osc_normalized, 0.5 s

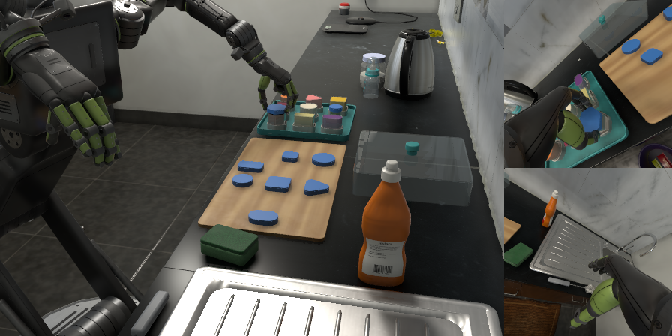R 451 -330 291, 0 0 -100, 100 0 0, 96, tips 15 -12 123, 21 106 124, 4 106 125, -13 107 122, -28 104 102. L 328 500 70, 0 1 -100, -96 -26 0, 46, tips 15 -17 124, 24 -78 125, 6 -78 125, -10 -42 56, -22 -42 51. Base. Camera 1033 -844 602, -46 78 -43, 87 50 -1

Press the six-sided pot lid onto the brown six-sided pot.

[0.000, 0.000, 0.000, 0.000, 0.000, 0.000, -1.00, 0.000, 0.000, 0.000, 0.000, 0.000, 0.000, 0.000, 0.000, 0.000, 0.000, 0.000, 0.000, 0.000, 0.000, 0.000, -0.001, 0.001, -0.059, 0.000, 0.000, 0.000, 0.35, 0.000, 0.000, 0.000, 0.000, 0.000, 0.000, 0.000, 0.000, 0.000, 0.000, 0.000, 0.000, 0.000, 0.000, 0.000, 0.000, 0.000, 0.000]
